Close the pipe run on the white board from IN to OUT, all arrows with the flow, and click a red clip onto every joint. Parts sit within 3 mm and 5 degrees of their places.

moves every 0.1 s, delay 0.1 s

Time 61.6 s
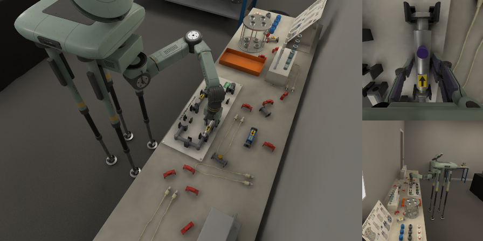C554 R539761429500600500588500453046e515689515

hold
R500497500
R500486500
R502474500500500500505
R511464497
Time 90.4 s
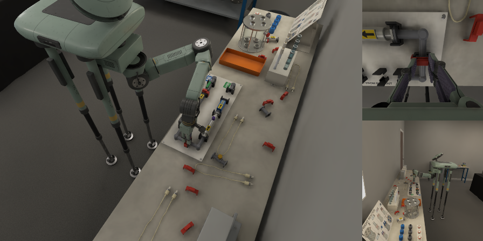C554 R507751401500600500453500412027e526683489

R500501500
R500499500
R500496500
R500489500
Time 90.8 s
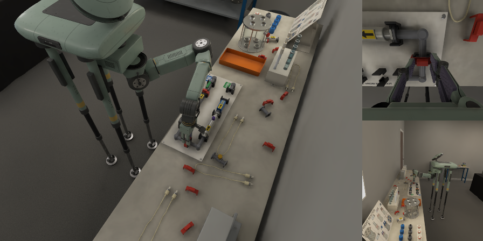C554 R507751401500600500453500412041e526683489

R503481498500500500504e499495500
R513478492500501500500
R525481484500503501500
R537488477500505500500
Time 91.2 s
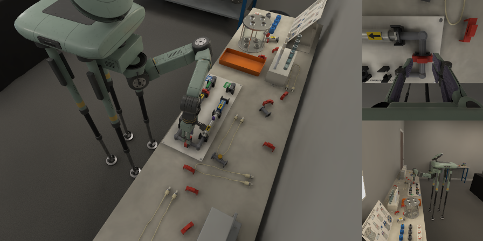C554 R509745400500600500452500412046e525681489

R544493474500506500500
R546497473500507500500
R546499473500507500500
R547500472500507499500
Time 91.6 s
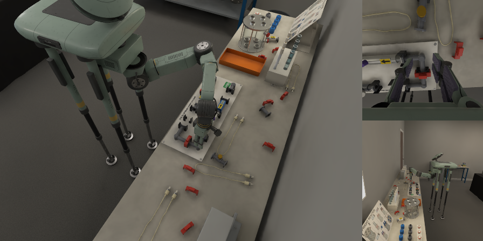C554 R526741390499600500446500416046e527682480

R545501472500506499500
R536504478500505499500
R526506485
R513507492499502499500
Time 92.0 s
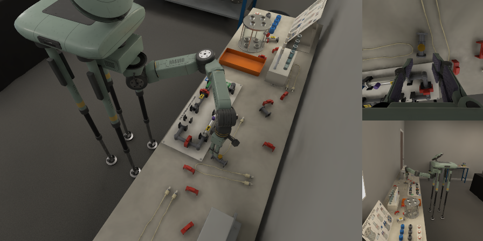C554 R543741380499600501439500421046e529685468

R505507497
R500506500
R500504500
R500502500
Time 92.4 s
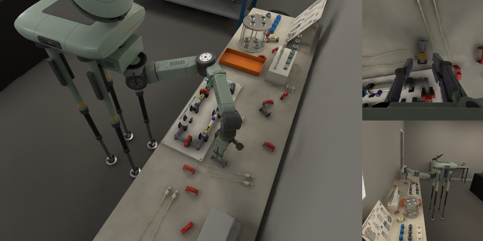C554 R547744378499600500437500422046e530686466

hold
hold
R500510500
R501522500500500499500
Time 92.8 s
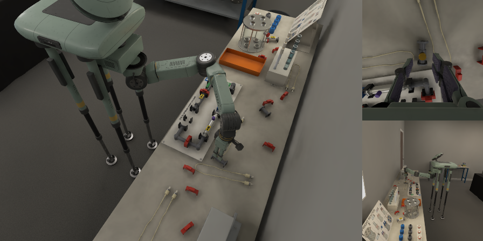C554 R547745378500600500437500422046e530687466

R501533500
R501536500
R500531500
R500524500499500500460
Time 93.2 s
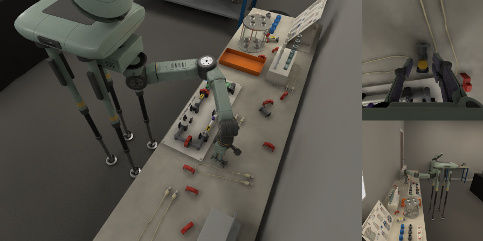C554 R547758378500600501437501422046e531692466

R500514500499500500460
R500508501500500500460
R500503500500500500460
hold
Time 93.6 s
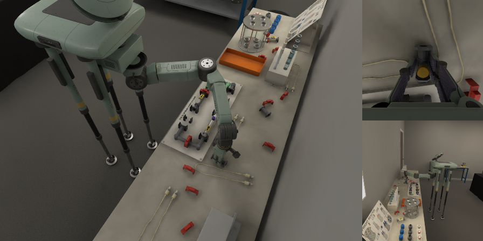C554 R547763378500600500437500422028e531695467

hold
hold
hold
R500488500e500498499
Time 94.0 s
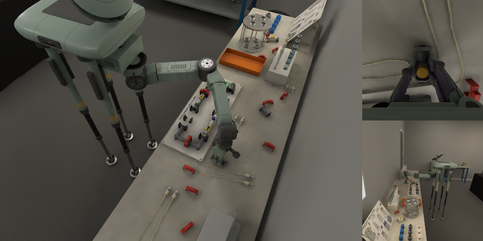C554 R547763378500600500437500422025e531695467

R500475500500501500500
R498464504500504500500
R496462508500508500500
R492465517500513500500
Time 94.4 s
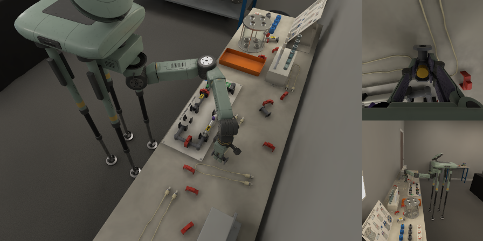C554 R546753379500600500434500425024e531692467

R488472525500517500500
R485480532501519500500
R483485535501520501500
R482491536501520501500
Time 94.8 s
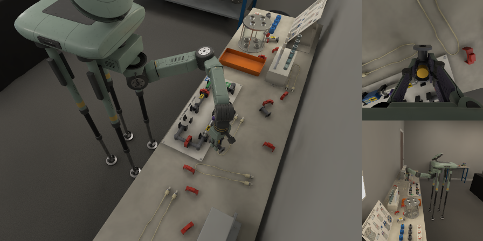C554 R541742389501600500418501442024e529686477

R482493537500520501500
R482496537500519501500
R481498538501520501500
R482500537501520500500
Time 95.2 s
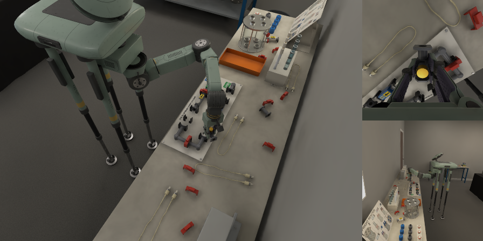C554 R534740404501600499406500467024e526686493

R482500537501520500500
R482500538500519501500
R481500537500519501500
R481501537501519501500e482512536
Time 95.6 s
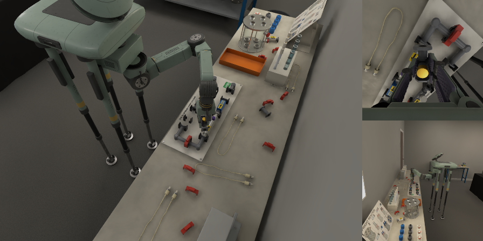C554 R526740420501600499400500494024e520688507

R482501537501519500500e481514533
R482503537501519501500
R482504537501520501500e473504535
R482507536501520501500e469497534
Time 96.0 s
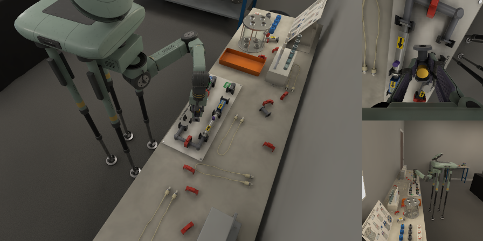C554 R519740435500600500402500521024e512693522

R483510534500519500500e468503532
R487515526500515500500e476514525
R492519516500510500500e485516515
R497517507501506501500
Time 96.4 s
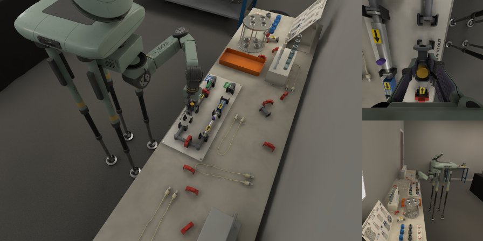C554 R513745447501600499410501544024e499696535

R499511502
R500506500
R500503500
hold
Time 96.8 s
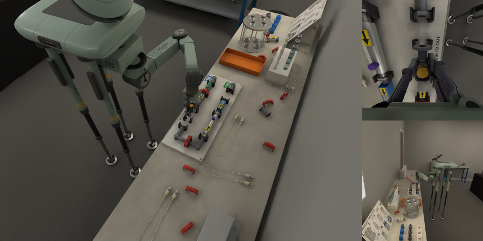C554 R512750448500600500412500548024e498699536

R500500500
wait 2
R500501500
R501503500
R501505500
R500506500
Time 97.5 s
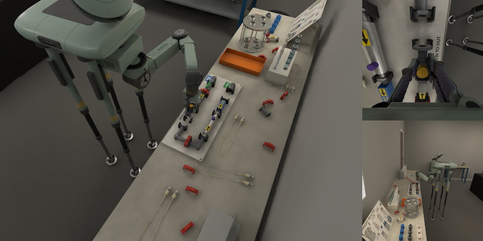C554 R512751448500600500412500547024e498699537

R500506500
R500506500
R500506501
R500506501
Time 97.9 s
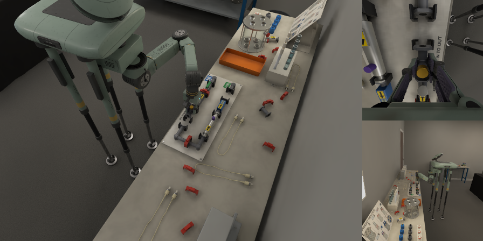C554 R512753448500600500412500547024e498701537

R501505501
R500505501
R500506500
R500506500
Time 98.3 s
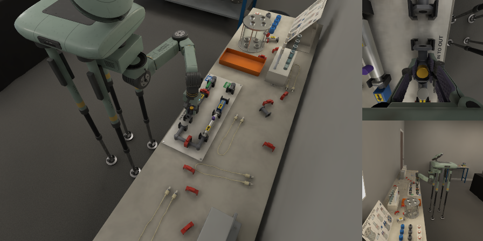C554 R513755448500600500412500547024e498702537

R500506500
R500505500
R500506500
R500506500
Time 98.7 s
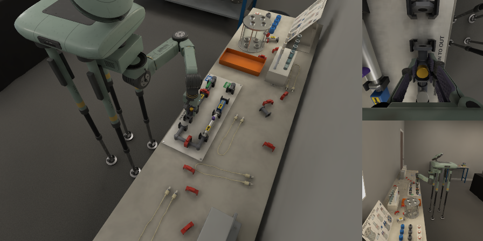C554 R513758448500600500412500547024e498703537

R500506500
R500505500
hold
hold
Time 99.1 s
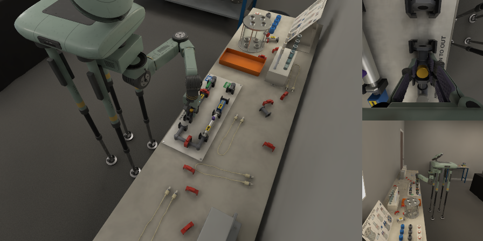C554 R513760448500600500412500547024e498704537

R500501500500500500515
hold
hold
hold
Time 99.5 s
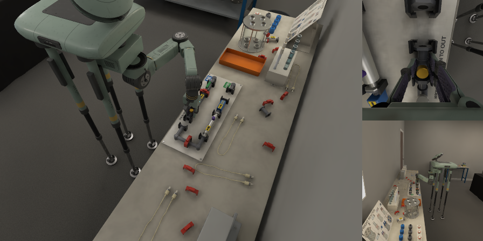C554 R513761448500600500412500547032e497705537

hold
hold
R500497500
R500486500
R500473497500500500509
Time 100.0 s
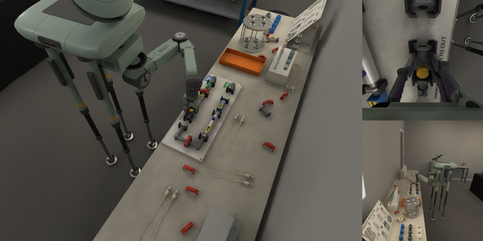C554 R513760448500600500412500547040e497704537

R500462487500499500500
R500460474
R500469458500499500500
R499481447500498500500
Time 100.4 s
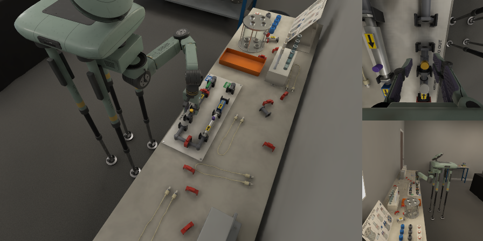C554 R513747444500600500412500547049e502696533

R499492441
R499497441500498500500
R499499439499498500500
R499500439499498500500
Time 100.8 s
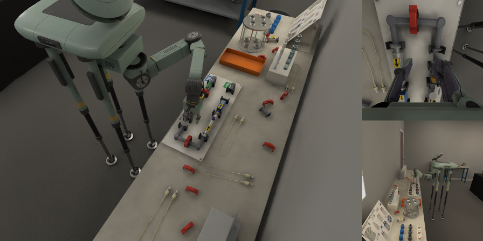C554 R512742421500600501410500545049e518688511

R499500440
R499500441499498500500
R500500440
R500501440499498499500
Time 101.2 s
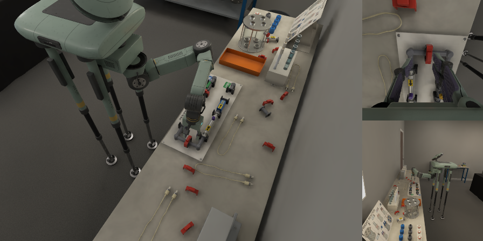C554 R512741397499600500409499542049e527685485

R500501439
R499500440499498499500
R499500440
R500501440499498500500
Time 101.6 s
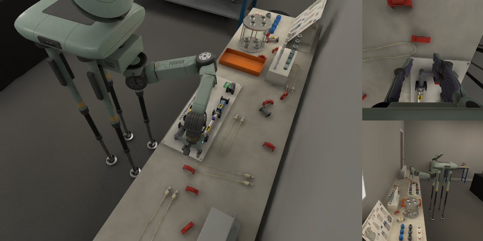C554 R512742372500600500408500540049e529684461

R500502441
R500504442499498499500
R500508450
R500511463499499499500
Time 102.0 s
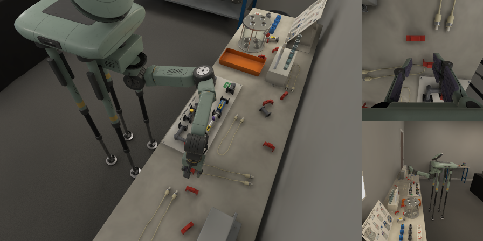C554 R511742348499600500407499538049e524685437

R501511479
R502510493
R501507500
R500505501
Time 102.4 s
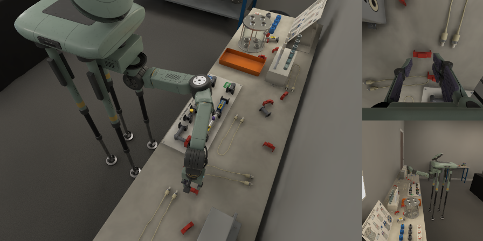C554 R511746338500600500407500537049e521687428

R500502500
hold
hold
R501510500
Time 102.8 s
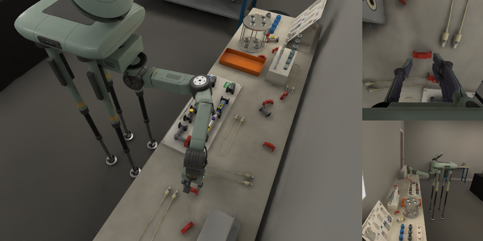C554 R511747338500600500407500537049e521688428

R501520499
R501525499501501501500
R500521499501501501460
R500513500500501500460
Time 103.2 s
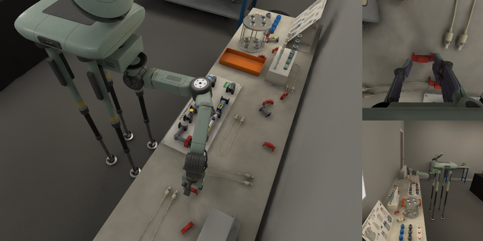C554 R512755338500600500407499538049e522691428

R500507500500500500460
R501503500500500500460
R500501500500500500465
hold
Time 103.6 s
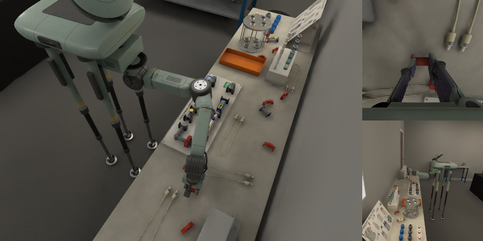C554 R511757338499600500407499538028e522693427

hold
hold
hold
R500488500
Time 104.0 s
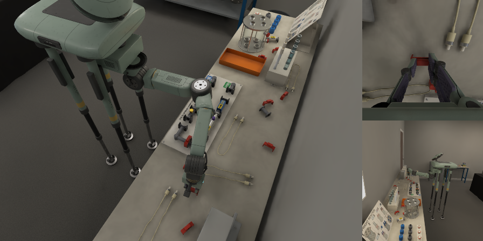C554 R511757338500600500407499538027e522693427

R501475501
R502461506e500484507
R503457514500501500500e502481514
R507460528e507481527
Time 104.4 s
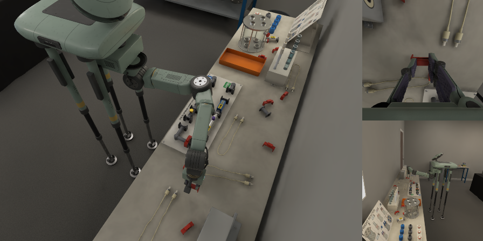C554 R512746339500600500408500538027e522689428

R510469542500502500500
R512481550500502500500
R513488554501502500500
R513495553501502501500
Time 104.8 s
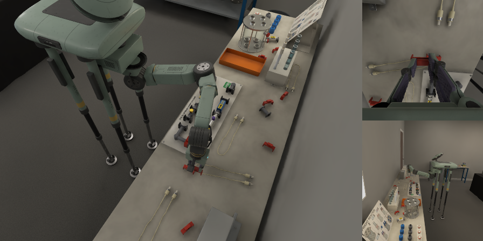C554 R516735356501600499409501541027e526682444

R513498554501502501500
R512500554501502501500
R513500554501502500500
R513502553501502500500
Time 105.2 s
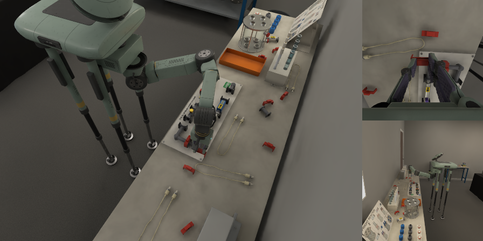C554 R521734378500600499410501543027e528682466

R513504554501502500500
R512507553500502501500
R512511550500502501500
R509517538
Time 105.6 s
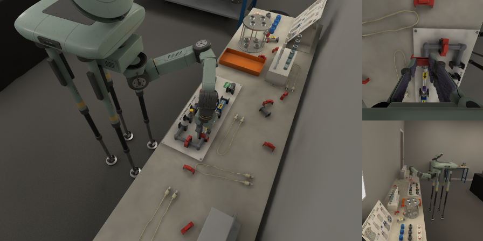C554 R526736400500600499411501546027e526684488

R506521524501501500500
R502518509
R501512503
R500506500
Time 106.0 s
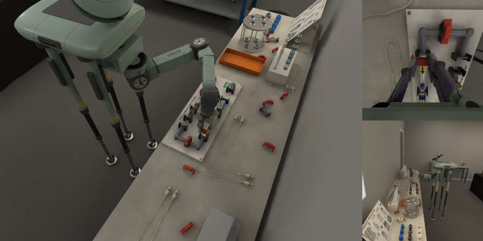C554 R528743409500600500412500547027e524688499

R500503500
hold
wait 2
R500501499
R499503499500501500500
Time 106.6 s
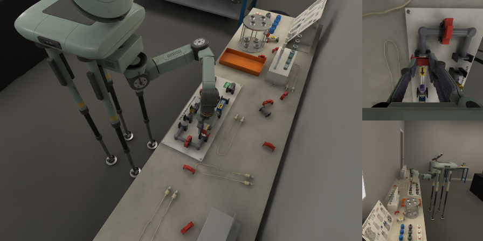C554 R528744409500600500412500547027e524689499

R499504499
R500505500
R500506500
R500506500e501506500
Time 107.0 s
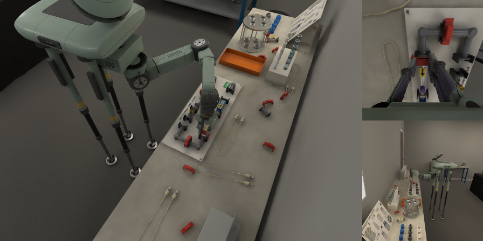C554 R528745409500600500412500548027e524690499

R499506500e501506500
R500506500e501506500
R500506500
R500506500
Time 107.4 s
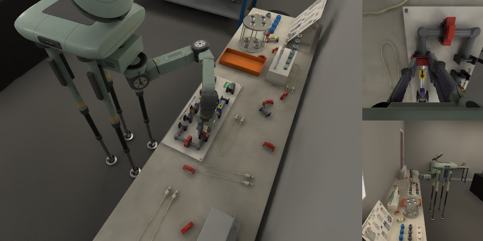C554 R528748409500600500412500548027e524692499

R500506500
R500506500
R500506500
R500506500
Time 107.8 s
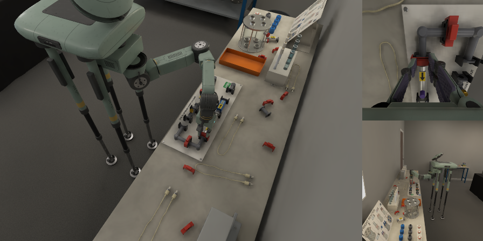C554 R528751409500600500412500548027e525693499

R500507500
R500510500
R500512500
R500512500
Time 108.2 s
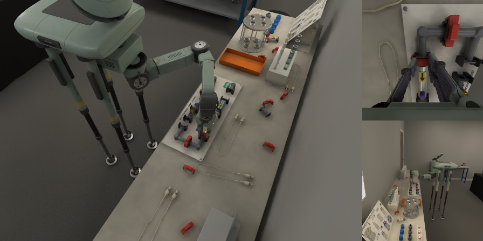C554 R528751409501600500412501548027e525693499

hold
hold
R500506500500500501515
R500501500
R500499500
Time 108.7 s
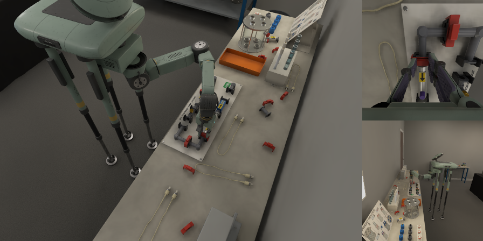C554 R528751409500600500412500547029e525694499

R500496500
R500489499
R499480496500499500506
R495478483499495501500
